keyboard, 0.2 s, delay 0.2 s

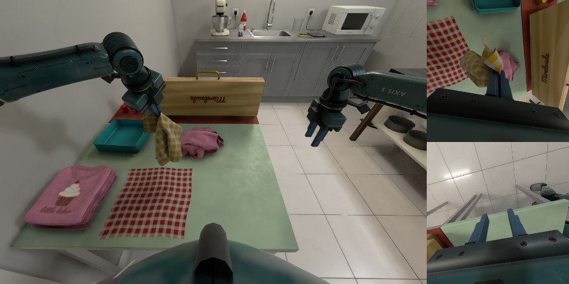R 340 378 423, -1 100 -1, -1 -1 -100, 40. L -179 288 450, 1 91 41, 45 -37 81, 2. Base. Head 0 43. Camera 1348, 0 68 73, 100 0 0

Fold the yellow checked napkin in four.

L> d34 r3 s16 k4 e5 j2
